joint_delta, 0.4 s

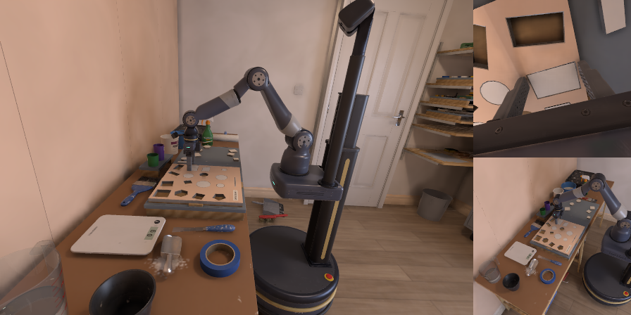R joints -8 48 71 0 61 9, 587 78 83, 0 0 -100, -1 -100 0, 71. Torso joints 433. Base. Camera 414 1051 484, -4 -94 -34, -100 2 7

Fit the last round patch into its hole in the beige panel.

R522485479504532481475 B500500500
